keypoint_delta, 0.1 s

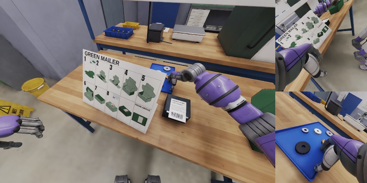R 226 458 449, -10 99 3, 2 -2 100, 61, tips 15 9 124, 21 84 125, 4 84 125, -12 85 122. L -371 343 76, 0 100 0, -82 0 -57, 42, tips 15 -18 124, 21 -75 125, 4 -75 126, -13 -76 122. Base. Head 0 50. Camera 477, 0 77 64, 100 0 0

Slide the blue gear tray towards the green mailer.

R533506476498499491502501500t500499501i500500500m500500501r499500500 L501500500499499501499499501t500500500i500501500m500501500r500501500 B500500500
